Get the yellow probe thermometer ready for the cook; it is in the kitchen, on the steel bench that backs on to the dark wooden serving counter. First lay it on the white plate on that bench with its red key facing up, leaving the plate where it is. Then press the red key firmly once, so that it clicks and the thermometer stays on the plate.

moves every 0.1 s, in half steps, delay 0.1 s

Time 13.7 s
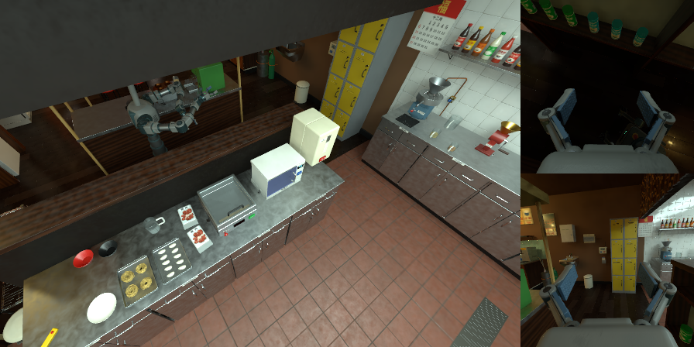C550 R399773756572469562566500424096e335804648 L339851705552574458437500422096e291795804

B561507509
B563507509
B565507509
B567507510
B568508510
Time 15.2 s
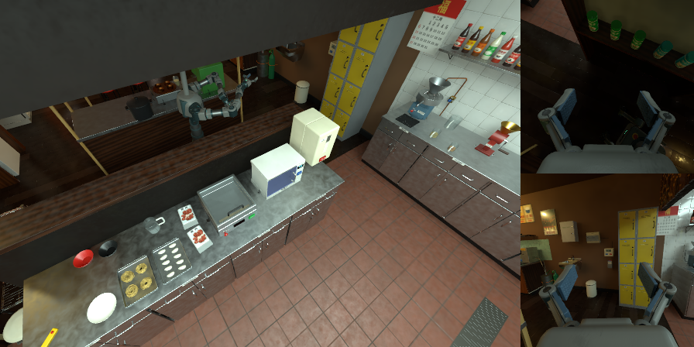C550 R497773826564469570574500433096e445804711 L443851768556574464446500416096e383795861

B576509512
B576509511
B575508511
B574508511
B574508511
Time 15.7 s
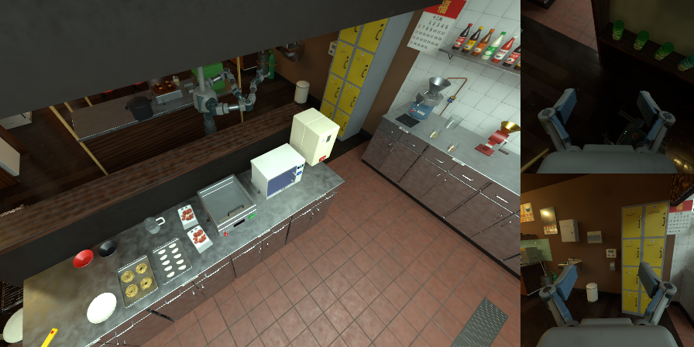C550 R530773854561469573577500436096e483804737 L479851794558574467450500413096e415795884

B573509511
B572509511
B571508510
B570508510
B568508510
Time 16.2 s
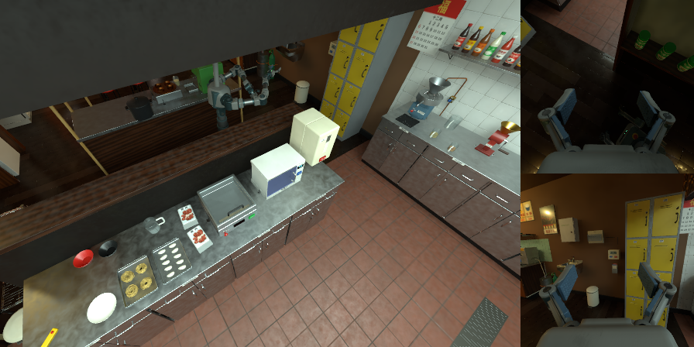C550 R560773882558469576579500439096e518804763 L511851820559574469454500411096e444795907

B566507510
L496496501 B565507510
B563507509
B561507509
B559507509
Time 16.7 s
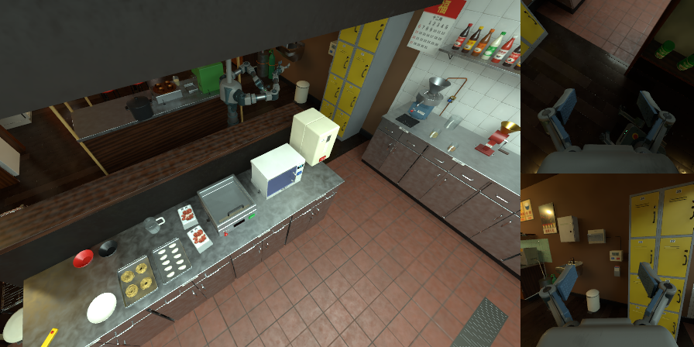C550 R586773908555469578582500442096e548804787 L539851844560574471457500410096e469795929

B556507508
B554506508
B552506508
B549505507
B546505507
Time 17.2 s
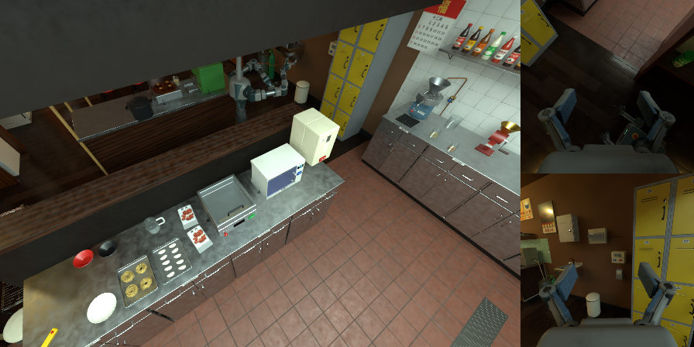C550 R606773930553469579583500445096e572804808 L562851865561574473460500408096e489795947

B543505507
B541505506
B538504505
B535504505
B531503505
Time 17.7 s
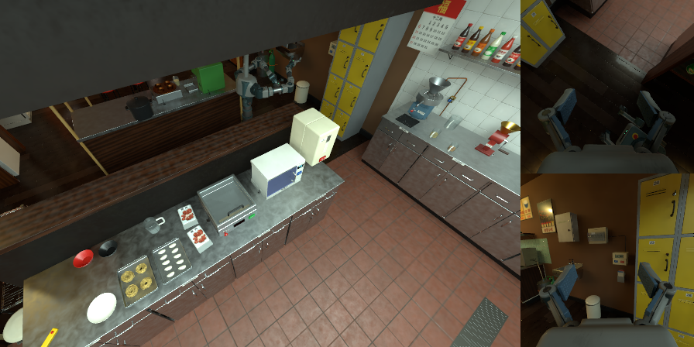C550 R621773947551469580584500447096e590804825 L578851881562574474462500408096e503795962

B528503504
B525503504
B522502503
B518502503
B515502502
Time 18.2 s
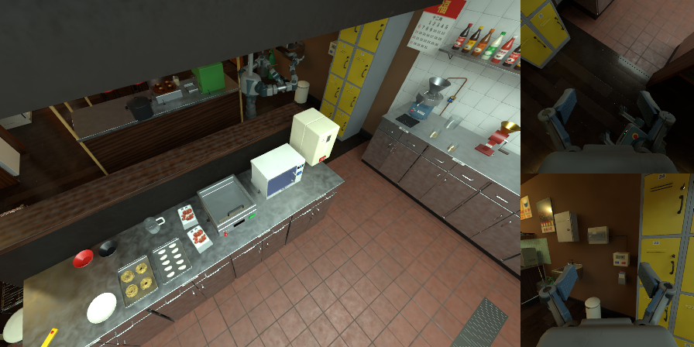C550 R630773958550469581585500448096e601804835 L588851891562574475463500407096e512795970

B512501502
B508501501
B505501501
B502500500
B503500497
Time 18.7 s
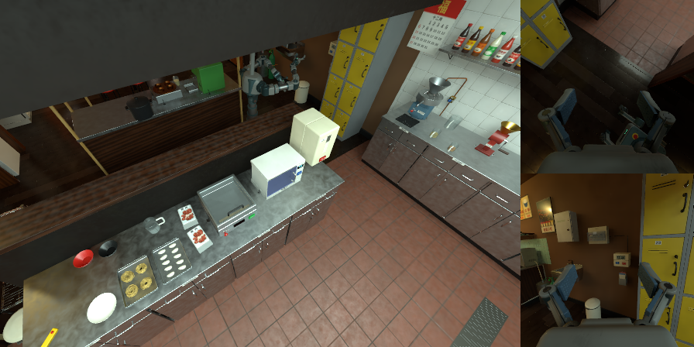C550 R633773961549469581585500448096e604804838 L591851894562574475463500407096e515795973

B507500493
B512500489
B517500485
B522500481
B527500476
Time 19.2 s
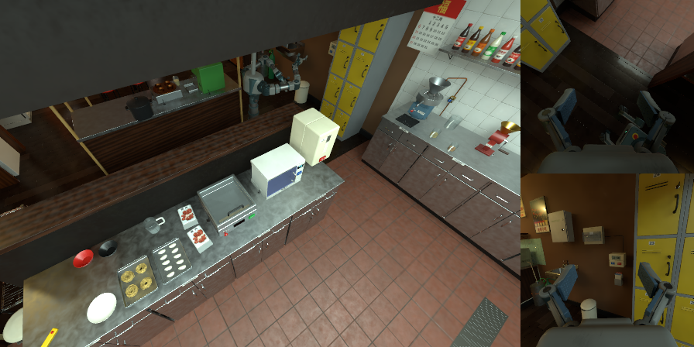C550 R643773958553469579583500444096e609804836 L599851893561574473459500409096e526795976

B531501472
B535501469
B540500465
B544499461
B548499458
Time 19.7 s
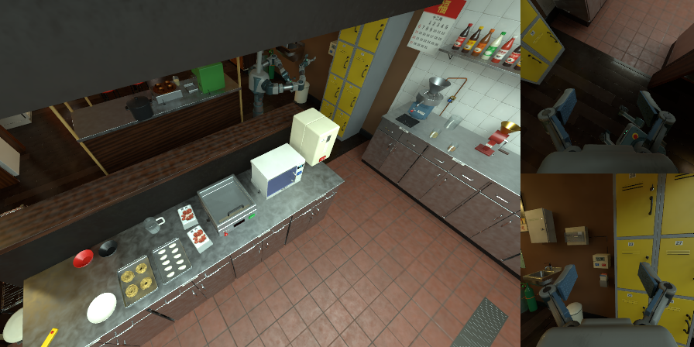C550 R671773948563469572575500434096e622804831 L619851889557574465448500415096e558795980

B551500454
B554500451
B558499449
B561499446
B563499444
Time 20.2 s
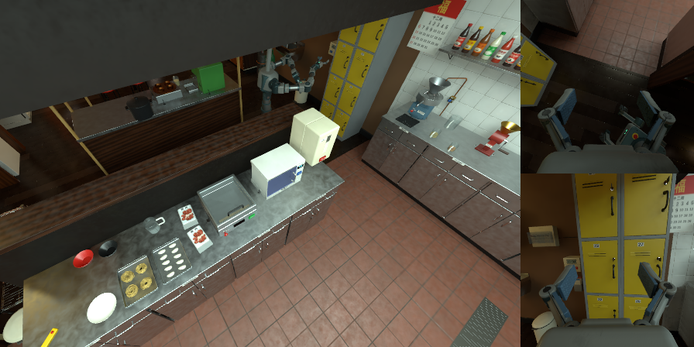C550 R711773926575469559562500421096e641804821 L648851878550574455433500426096e605795979

B566498441
B568498439
B570498438
B572498436
B573498435
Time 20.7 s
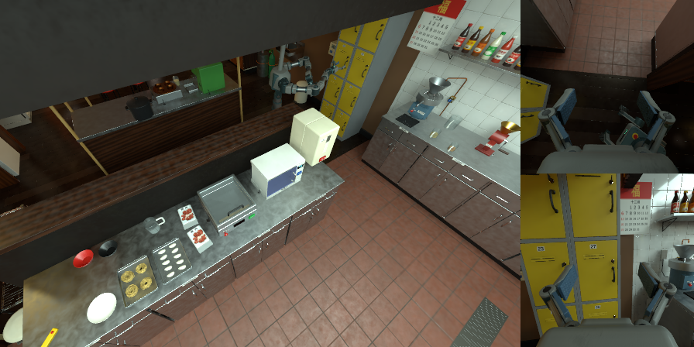C550 R753773889587469540542500409096e660804803 L681851857538574445418500443096e663795965

B573498435
B574498434
B575498433
B575498433
B575498433
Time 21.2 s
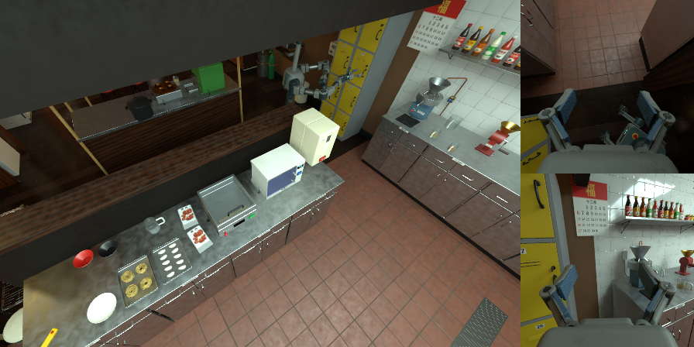C550 R788773840594469517518500402096e676804779 L710851827523574437406500466096e719795936

B574498434
B573498435
B572498436
B571498437
B569498439
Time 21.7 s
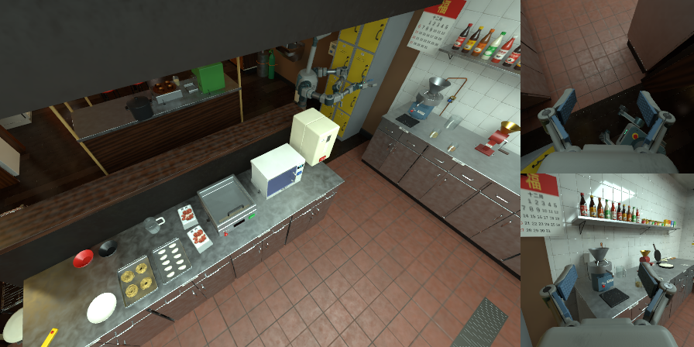C550 R809773784595469493493500400096e686804753 L730851791507574433401500490096e766795894

B566498441
B564498442
B562499445
B559499448
B556499450
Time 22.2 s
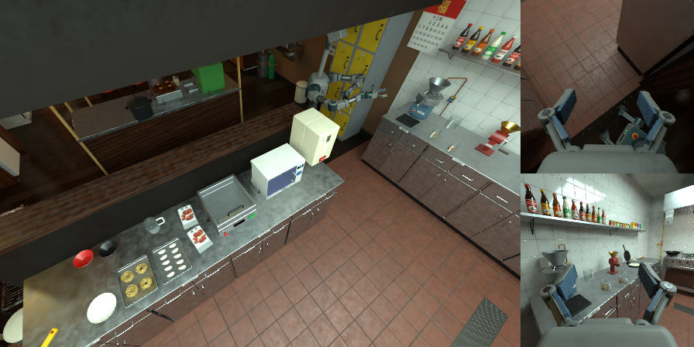C550 R815773733591469473472500404096e689804729 L740851756492574434401500511096e797795849

B552500453
B549500456
B545500460
B541500464
B537500467
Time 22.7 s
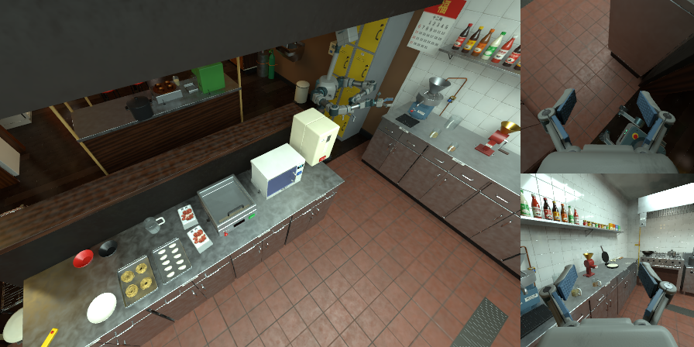C550 R813773694586469459457500410096e688804710 L742851729482574436404500527096e814795812

B533500470
B528500475
B524500479
B519500483
B514500487
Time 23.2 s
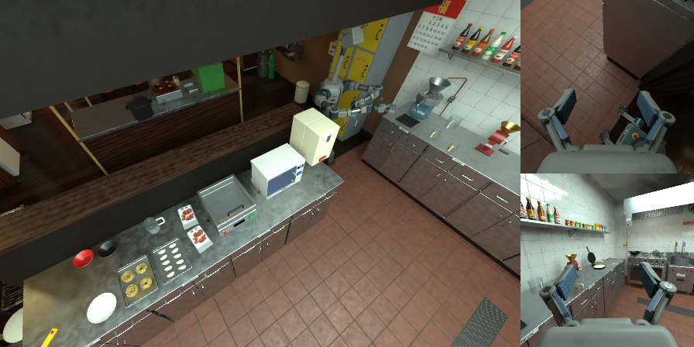C550 R808773672582469451449500414096e685804700 L741851713476574438407500536096e820795790

B509500491
B505500496
hold
hold
hold
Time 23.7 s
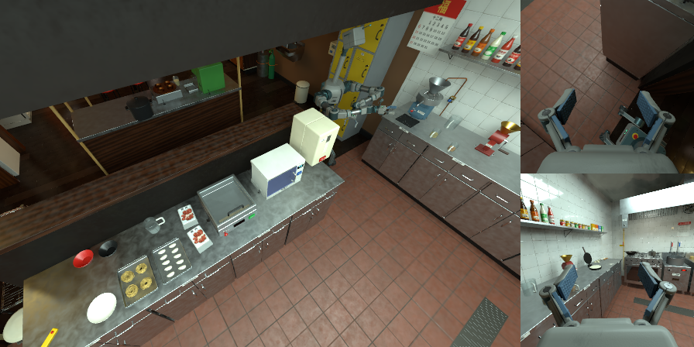C550 R807773668581469450447500415096e685804698 L741851711475574438407500538096e821795786

hold
hold
hold
B503500500
B509500500
B515500500
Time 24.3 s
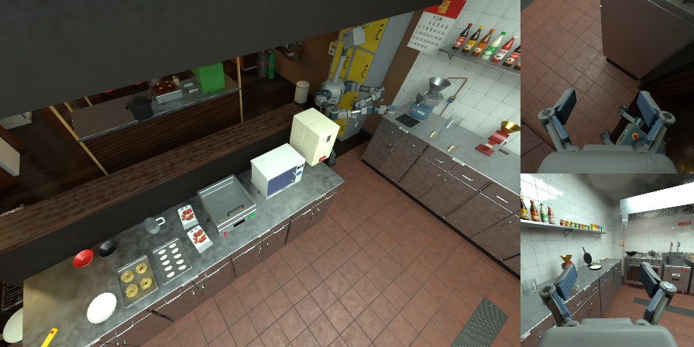C550 R808772668581469450447500415096e686804697 L742851710475574438407500538096e822795785

B521501500
B526501500
B532501500
B537501501
B542501501
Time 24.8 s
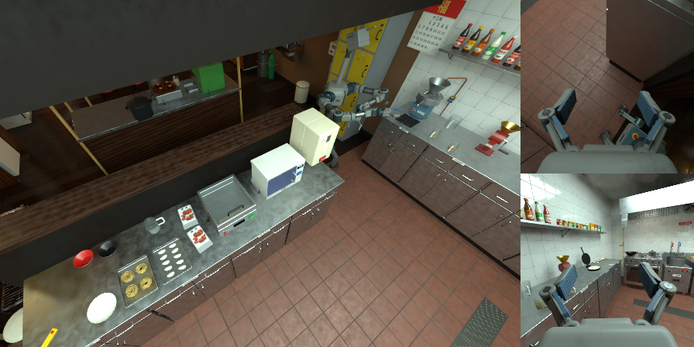C550 R817772655581469450447500415096e695804684 L751851697475574438407500537096e831795772

B547501500
B552501500
B556501501
B559501501
B562501500
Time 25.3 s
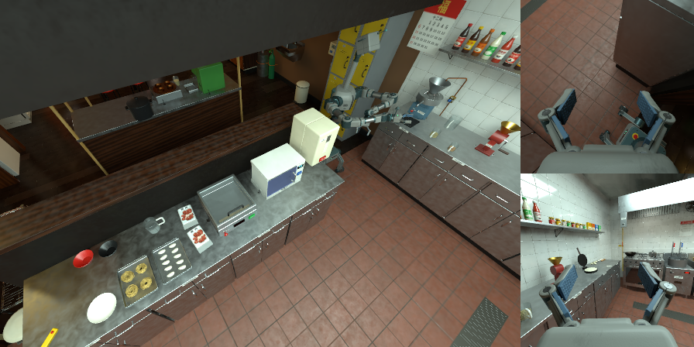C550 R834773631581469450447500415096e711804661 L767851673475574438407500537096e847795749

B566501500
B568502501
B570502501
B572501501
B573501501
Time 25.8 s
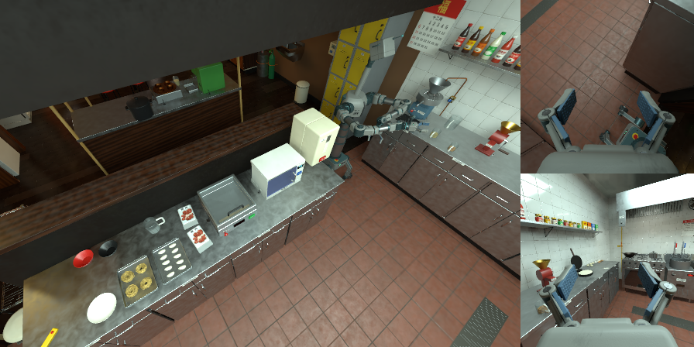C550 R855773601581469450448500415096e733804630 L789851642475574438407500537096e868795718

B573502501
B574502500
B574501500
B572501501
B571502501
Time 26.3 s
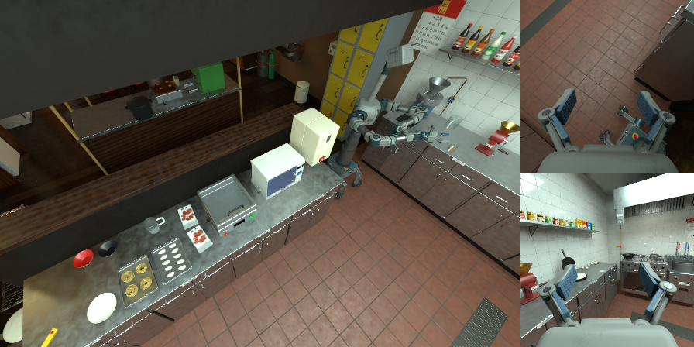C550 R879773567581469450448500415096e756804597 L812851609475574438407500537096e891795686

B570502501
B568501501
B565501501
B562502500
B558501500
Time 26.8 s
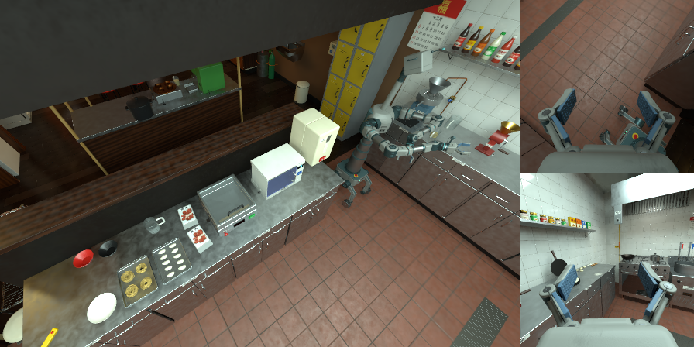C550 R900773538581469450448500415096e777804567 L833851579475574438407500537096e912795656

B554501501
B550501501
B546501500
B541501500
B536501500
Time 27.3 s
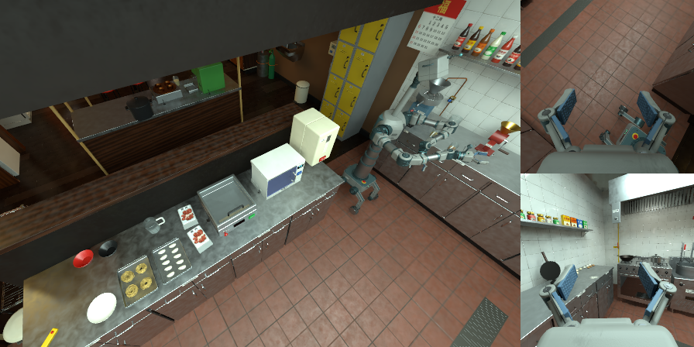C550 R915773516581469451448500414096e792804545 L849851558476574438407500536096e928795634

B531501500
B525500501
B519500501
B513500500
B508501500
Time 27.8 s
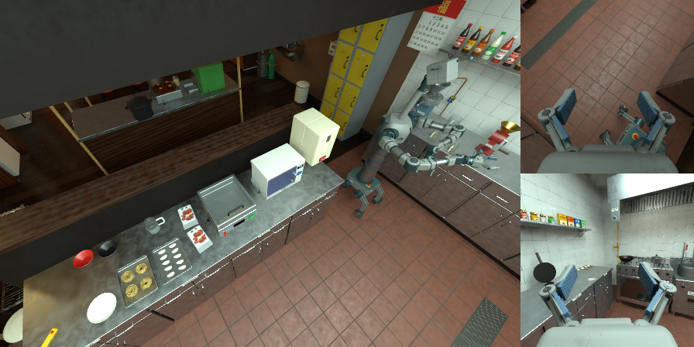C550 R923773506581469451448500414096e800804534 L856851547476574438407500536096e935795624

B504500499
B503500497
B507500494
B512500489
B517499485
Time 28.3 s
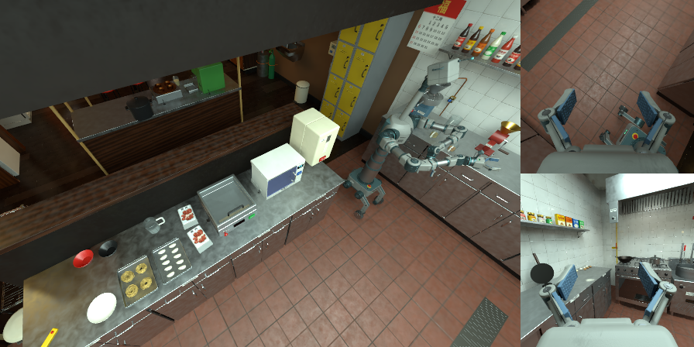C550 R922772502580469449447500415096e800804532 L856851544475574438408500538096e936795619

B521499482
B526499478
B531499474
B535499470
B538498467
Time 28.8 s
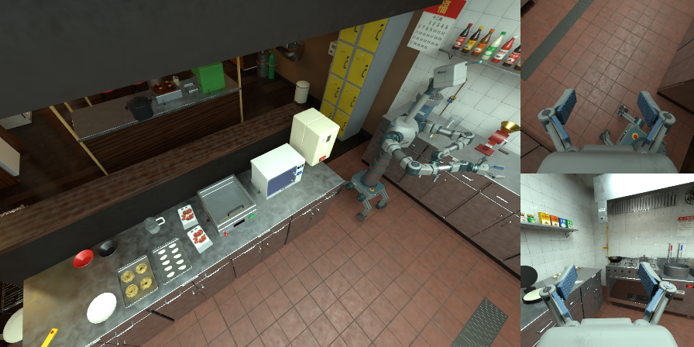C550 R915773480576469442439500421096e796804521 L853851528469574441411500546096e940795596

B542498464
B547498460
B550498457
B553497455
B556497452
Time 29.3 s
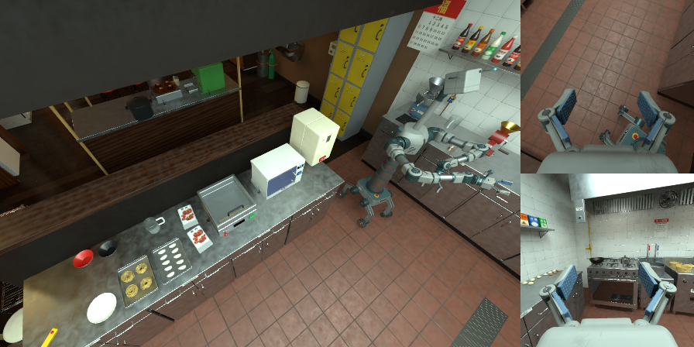C550 R900773445566469431428500431096e788804504 L846851502460574446419500559096e942795555

B560496449
B562496447
B565496445
B567496442
B569495441
